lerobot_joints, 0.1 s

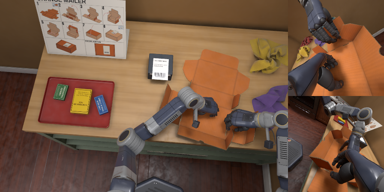R joints 28 70 -56 62 91 -95 -60, 544 -122 932, -7 0 -100, -1 100 0, 17, tips 16 28 124, 24 60 125, 3 61 125, -13 61 122, -29 61 110. L joints 11 57 -44 66 59 -78 -34, 578 4 877, 1 0 -100, -39 92 0, 52, tips 15 -13 125, 21 -80 125, 4 -79 125, -13 -80 122, -27 -83 109. Torso joints 529. Base. Camera 191 168 1941, 32 12 -94, 37 -93 1
{"right_j1.pos": 28.0, "right_j2.pos": 70.1, "right_j3.pos": -56.0, "right_j4.pos": 61.5, "right_j5.pos": 90.6, "right_j6.pos": -94.7, "right_j7.pos": -60.4, "right_grip.pos": 18, "right_thumb_x.pos": 16.0, "right_thumb_y.pos": 27.9, "right_thumb_z.pos": 124.5, "right_index_x.pos": 23.8, "right_index_y.pos": 59.9, "right_index_z.pos": 125.1, "right_middle_x.pos": 2.7, "right_middle_y.pos": 60.6, "right_middle_z.pos": 125.3, "right_ring_x.pos": -12.8, "right_ring_y.pos": 61.4, "right_ring_z.pos": 122.5, "right_little_x.pos": -29.3, "right_little_y.pos": 61.4, "right_little_z.pos": 110.3, "left_j1.pos": 11.2, "left_j2.pos": 56.5, "left_j3.pos": -44.4, "left_j4.pos": 66.4, "left_j5.pos": 59.0, "left_j6.pos": -78.1, "left_j7.pos": -34.4, "left_grip.pos": 54, "left_thumb_x.pos": 15.2, "left_thumb_y.pos": -12.6, "left_thumb_z.pos": 124.7, "left_index_x.pos": 21.5, "left_index_y.pos": -80.2, "left_index_z.pos": 125.5, "left_middle_x.pos": 3.5, "left_middle_y.pos": -79.4, "left_middle_z.pos": 125.3, "left_ring_x.pos": -13.1, "left_ring_y.pos": -80.4, "left_ring_z.pos": 121.7, "left_little_x.pos": -27.4, "left_little_y.pos": -83.0, "left_little_z.pos": 109.0, "t1.pos": 528.8, "forward.pos": 0.0, "left.pos": 0.0, "turn_left.pos": 0.0}

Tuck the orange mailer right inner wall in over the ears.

{"right_j1.pos": 27.2, "right_j2.pos": 72.9, "right_j3.pos": -55.0, "right_j4.pos": 60.8, "right_j5.pos": 91.3, "right_j6.pos": -95.5, "right_j7.pos": -59.9, "right_grip.pos": 26, "right_thumb_x.pos": 15.4, "right_thumb_y.pos": 25.8, "right_thumb_z.pos": 124.4, "right_index_x.pos": 22.3, "right_index_y.pos": 67.1, "right_index_z.pos": 125.5, "right_middle_x.pos": 3.5, "right_middle_y.pos": 67.4, "right_middle_z.pos": 125.3, "right_ring_x.pos": -12.6, "right_ring_y.pos": 67.1, "right_ring_z.pos": 121.9, "right_little_x.pos": -27.9, "right_little_y.pos": 68.3, "right_little_z.pos": 109.3, "left_j1.pos": 11.3, "left_j2.pos": 55.0, "left_j3.pos": -44.8, "left_j4.pos": 65.5, "left_j5.pos": 58.7, "left_j6.pos": -76.9, "left_j7.pos": -35.7, "left_grip.pos": 50, "left_thumb_x.pos": 15.0, "left_thumb_y.pos": -16.0, "left_thumb_z.pos": 124.9, "left_index_x.pos": 22.1, "left_index_y.pos": -81.2, "left_index_z.pos": 126.2, "left_middle_x.pos": 4.0, "left_middle_y.pos": -78.9, "left_middle_z.pos": 125.5, "left_ring_x.pos": -13.1, "left_ring_y.pos": -80.4, "left_ring_z.pos": 121.7, "left_little_x.pos": -27.3, "left_little_y.pos": -82.7, "left_little_z.pos": 108.8, "t1.pos": 528.6, "forward.pos": -0.1, "left.pos": 0.0, "turn_left.pos": 0.0}
